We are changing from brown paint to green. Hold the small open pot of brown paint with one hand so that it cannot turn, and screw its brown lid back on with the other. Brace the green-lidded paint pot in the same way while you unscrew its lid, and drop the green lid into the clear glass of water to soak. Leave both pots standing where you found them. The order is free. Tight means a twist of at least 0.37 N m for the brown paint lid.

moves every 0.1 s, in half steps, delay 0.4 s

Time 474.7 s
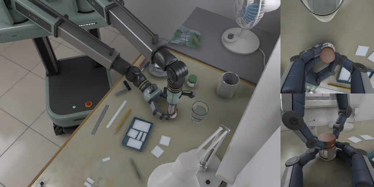C555 R531756403567523430428500431039t500471645i512526646m488529646e469733457 L532747402500600500476500403030t500526645i512479646m488479646e517685422

L497498503500636500500t500467485i500525490m500525490
L497500503500642500500
Rt500532487m500473491 L497500503501646502500
L497498503501646502500
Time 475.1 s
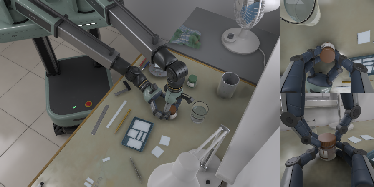C555 R531756403567523430428500431039t500471645i512526646m488529646e469733457 L532747402500600500436500423030t500526645i512479646m488479646e517685422

L498498504501648502500
L498498504501648502500
L498498504501648502500
L499498506501646502500
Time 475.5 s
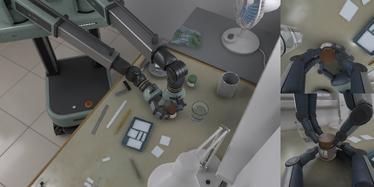C555 R531756403567523430428500431039t500471645i512526646m488529646e469733457 L532747402501600500400500492030t500526645i512479646m488479646e516685422

L499498506501646502500
L499498506503646500500
L501498504503646500500
L501498504503646500500
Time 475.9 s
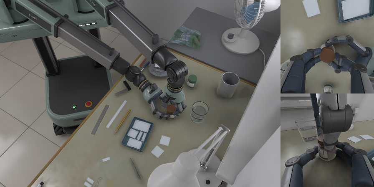C555 R531756403567523430428500431039t500471645i512526646m488529646e469733457 L532747402500600500426500568030t500526645i512478646m488479646e517686422

L501498504503646500500
L501498504503646500500
L501498502502648499500i500527489m500526489
L501498502502648499500
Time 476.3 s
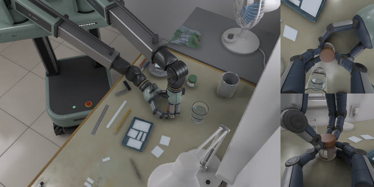C555 R531756403567523430428500431039t500471645i512526646m488529646e469733457 L532748402500600500499500600030t500525645i512478646m488479646e517686423

L503498500502646499500
L501498502502640499500
L501498502502630499500
L501498502502612499500
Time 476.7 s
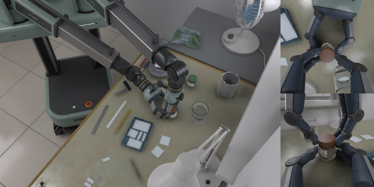C555 R531756403568523430428500431039t500471645i512526646m488528646e469733457 L532748402500600500572500569029t500525645i512478647m488479646e517686422

L500498500502592499500
L500498500502572499500
L500498500502556499500
L500498500502542499500
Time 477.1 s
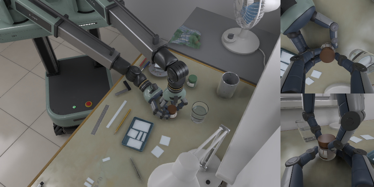C555 R531756403567523430428500431039t500471645i512526646m488528646e469733457 L532748402500600500600500499029t500525645i512478647m488479646e517686422

L501498502502536499500
Rt500534486i500479493m500476493 L500498500500532500500
L498498501500530500500
L498498501500524500500
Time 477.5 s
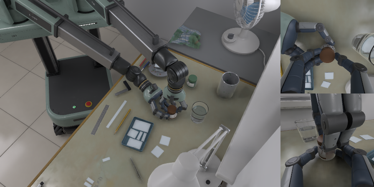C555 R531756403567523429427500431038t500470645i512524645m488527645e469733457 L532748402500600500592500460030t500525645i512478647m488479646e517686422

R500498500500500500500 L500498500500500500500
hold
hold
hold
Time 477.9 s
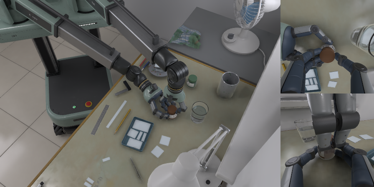C555 R531756403566523429427500432038t500470646i512524645m488526645e469733457 L532748402501600500584499446030t500526645i512478647m488479646e517686422

hold
hold
hold
R497498500t500532487i500482495m500480494 L497496500t500471488i500525490m500523491
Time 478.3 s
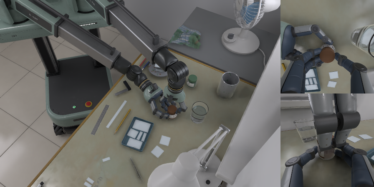C555 R531756403565523428426500433038t500470646i512524645m488526645e470733458 L532748402500600500586500448030t500525645i512478647m488479646e517686422

Rt500515496i500492498m500490498 Lt500486496i500512497m500511497
R496498501t500499500i500501500m500500501 L497494500t500501500i500499500m500499500
Rt500497500i500502500m500502500 Lt500502500i500498500m500498500
R497496503t500496500i500504500m500504500 L498494501t500504500i500496500m500496500
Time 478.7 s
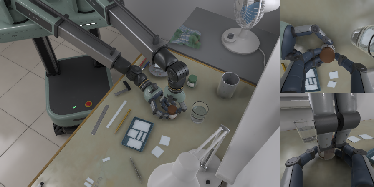C555 R531756403565523428426500433038t500470646i512524645m488526645e470733458 L532748402500600500586500448030t500525645i512478647m488479646e517686422

R495494504t500491500i500513501m500511501 L498492501t500510500i500487500m500487500
R490490510i500513501m500512501 L498482501t500511499i500488499m500487499
R482484520t500495500m500508501 L500472503t500505500i500492500m500491500
R470472535t500499499 L510454515m500497500
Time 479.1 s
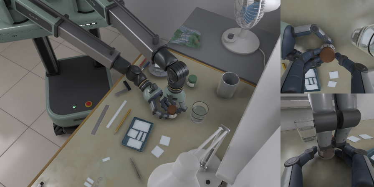C555 R531756403566523428426500432043t500466646i512526645m488528645e469733458 L532747402500600500585500448035t500528646i512476647m488476647e517686422

R457458551500498500500 L521442535500498500500
R457440567501488502500 L541446565500494500500i500501500m500501500
R466428572501476502500 L555458592500490500500
R482432566503464503500 L568476610500488500500
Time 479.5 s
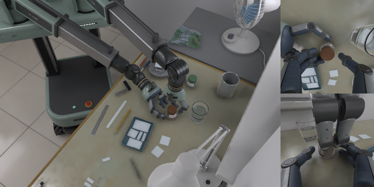C555 R529755405566523429427500432062t500459646i512538646m488538646e468733459 L532745402500600500585500447055t500537645i512465647m488465647e517684422

R496448555503458503500 L571486618500488500500
R503462542503454503500 L572494619500490500500
R505476535501452504500 L571496618500490500500
R505480532501450504500 L565496607500490500500
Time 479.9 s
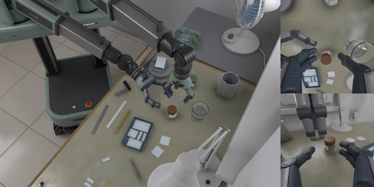C555 R523746415571524434432500426062t500459645i512539646m488539646e459725466 L539737413500600500587500450054t500536646i512465647m488465647e522677430

R507482531501450502500 L556496593502492499500
R506484529500450500500 L544496572503494500500
R504488527502450499500 L530498553
R506492526502450499500 L518498532
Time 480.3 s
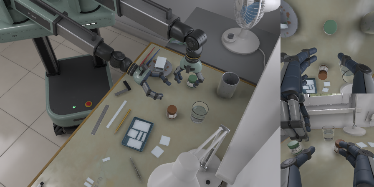C555 R524740423585527455453500412062t500459645i512539646m488539646e452718464 L551736432500600499590500456054t500536646i512465647m488465647e531676447

R505496525502452499500 L507498515500498500500
R507504533500456497500
R510510541500462497500
R510516541500470497500
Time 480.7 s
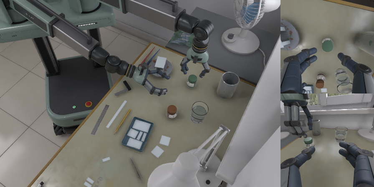C555 R525738429594527480479500402062t500459645i512539646m488539646e448715456 L559736443500600500591500459054t500536646i512465647m488465647e538676458

R507516531499478498500
hold
R501504507500494500500
hold
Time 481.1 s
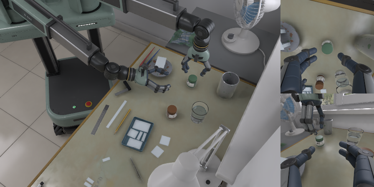C555 R527739435596526503503500400062t500459645i512539646m488539646e448716448 L559736445500600500591500459054t500536646i512465647m488465647e539676460

hold
hold
L500512500
L500526500
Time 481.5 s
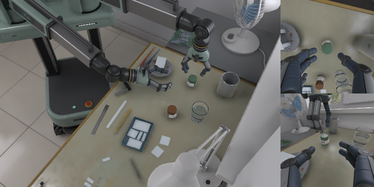C555 R528741438596526510510500401062t500459645i512539646m488539646e450719446 L559736445500600500591500459054t500536646i512465647m488465647e539676460

L500544500
L500552500
L500550500
L500540500500498497500
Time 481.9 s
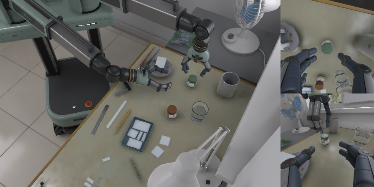C555 R528741438596526510510500401062t500459645i512539646m488539646e450719446 L559737445500600500591500459054t500536646i512465647m488465647e539676459

L499524498
hold
L497502500500500500500
hold
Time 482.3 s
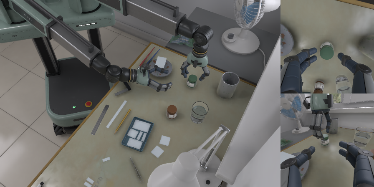C555 R528741438596526510510500401062t500459645i512539646m488539646e450719446 L560745445500600500591500459054t500536646i512465647m488465647e540683459

hold
hold
Lt500495500i500505500m500505500
hold
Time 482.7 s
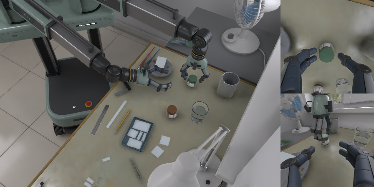C555 R528741438596526510510500401062t500459645i512539646m488539646e450718446 L560748444501600500592499460054t500536646i512465647m488465647e539686459

Lt500495500i500506500m500505500
Lt500495500i500506500m500505500
Lt500495500i500506500m500505500
Lt500495500i500506500m500505500
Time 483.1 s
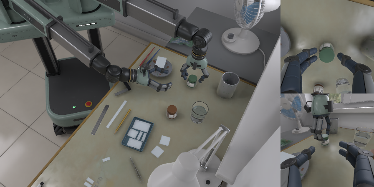C555 R528741438596526510510500401062t500459645i512539646m488539646e450719446 L560748445500600500592500460050t500534646i512467647m488467647e539686459

Lt500495500i500506500m500505500
Lt500495500i500503500m500505500
Lt500500499i500501499m500505500
Lt500493498i500506498m500504499
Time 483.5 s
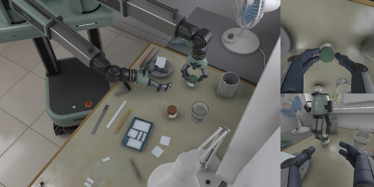C555 R528741438596526510510500401062t500459645i512539646m488539646e450719446 L560748445500600500592500460037t500528646i512474647m488473647e539686459

Lt500487496i500511497m500508497
Lt500486496
hold
Lm500508498
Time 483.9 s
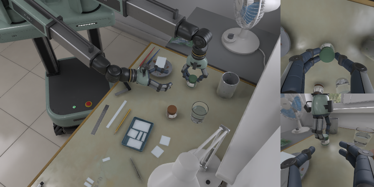C555 R528741438596526510510500401062t500459645i512539646m488539646e450719446 L560748445500600500592500460034t500527646i512476647m488476647e539686459

L499490498i500511497
L499480498
L497462500
L494444499
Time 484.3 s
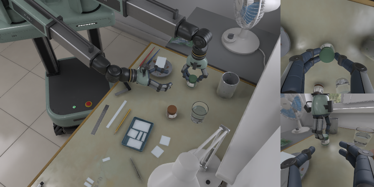C555 R528741438596526510510500401062t500459645i512539646m488539646e450719446 L560748445500600500592500460032t500525645i512476647m488476646e539686459

L481432495
L459426488t500486496i500512497m500510498
L432434481t500485495i500513496m500511497
L410450476t500483494i500514495m500512496
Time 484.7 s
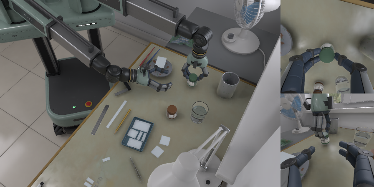C555 R528741438596526510510500401062t500459645i512539646m488539646e450719446 L560744444500600500592500460032t500525645i512476647m488476646e539684459

L400468473
L399482475i500514496
L408492480
L422500487
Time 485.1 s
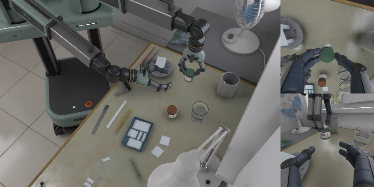C555 R528741438596526510510500401062t500459645i512539646m488539646e450719446 L553734442501600500592499460031t500525645i512477647m488477647e534675458

L438504491
L454504494
L471502496
L483500498
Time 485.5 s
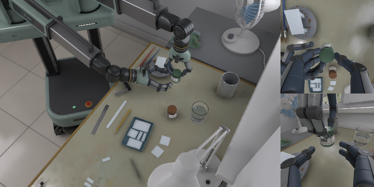C555 R528741438596526510510500401062t500459645i512539646m488539646e450719446 L537731439501600500592499460031t500525645i512477647m488477646e520672456

hold
hold
hold
Rt500505500i500495500m500495500 Lt500480493i500517495m500515496
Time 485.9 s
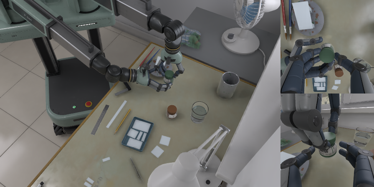C555 R528741438596526510510500401062t500459645i512539646m488539646e450719446 L530732438501600500592499460031t500525645i512477647m488477646e512673456

Lt500470487i500525491m500523492
Rt500505500m500495500 Lt500468484i500527489m500525490
Rt500505500i500495500m500495500
Rt500504500m500495500 Lt500468485
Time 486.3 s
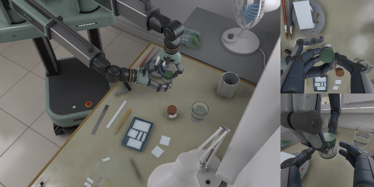C555 R528741438596526510510500401062t500459645i512539646m488539646e450719446 L530732438500600500592500460031t500525645i512477647m488477646e512673456

Rt500504500i500495500m500495500
Rt500504500i500496500m500495500
Rt500504500i500496500m500501500
Rt500499500i500496500
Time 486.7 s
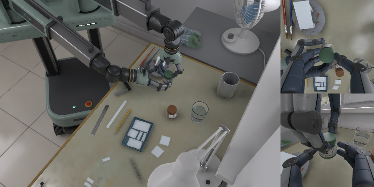C555 R528741438596526510510500401050t500466645i512533646m488533646e450719446 L530732438500600500592500460029t500524645i512477647m488477646e512673456

Rt500505499m500495499
Rt500518495i500486497m500484497
Rt500530489i500478493m500475493
Rt500532487i500475492m500474492
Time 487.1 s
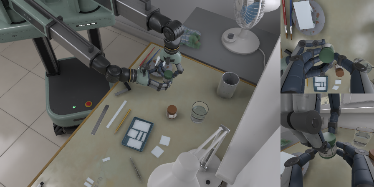C555 R528741438596526510510500401045t500469645i512530646m488531647e450719446 L530732438500600500592500460029t500524645i512477647m488477646e512673456

Rt500533486i500474491m500473491
L500498500500498500500
Rt500532487 L500498500500488500500
L500498500500472500500
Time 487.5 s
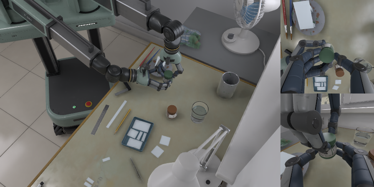C555 R528741438596526510510500401040t500471645i512528646m488529646e450719446 L530732438500600500592500460030t500524645i512477647m488477646e512673456

L498496501500450500500
L498496501499428498500
L498496501499404498500
L498496501499384498500
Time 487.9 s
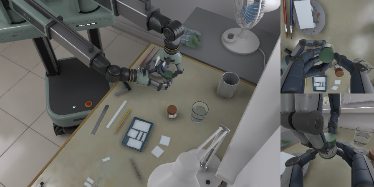C555 R528741438596526510510500401040t500472645i512528646m488529646e450718446 L530732438500600500593500463029t500524645i512477647m488477646e512673456

L500496503500370500500
L500496503498362501500
L497496503498356501500
L497496503499354498500
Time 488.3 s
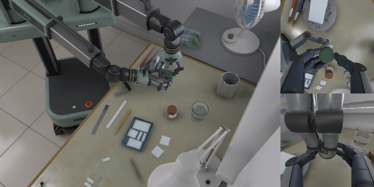C555 R528741438596526510510500401040t500472645i512528646m488529646e450718446 L530732438501600500600499504029t500524645i512477647m488477646e512673456

L497496503499354498500
L496496501499354498500
L496496501500354500500
L496496501500352500500
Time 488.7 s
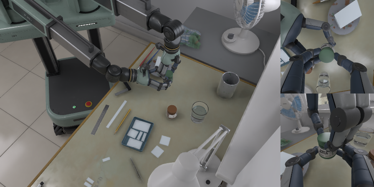C555 R528741438596526510510500401040t500472645i512528646m488529646e450718446 L530732438500600500569500572029t500524645i512477647m488477646e512673456

L497496500500352500500
L497496500500352500500
L497496500500354500500
L497496500500354500500
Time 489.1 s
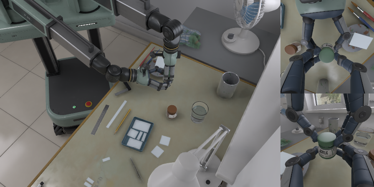C555 R528741438596526510510500401040t500471645i512527646m488529646e450718446 L529732438501600500494500600029t500524645i512477647m488477646e511673456

L496496498500354500500
L496496498498354501500
L497496497497354500500
L499496498499352498500
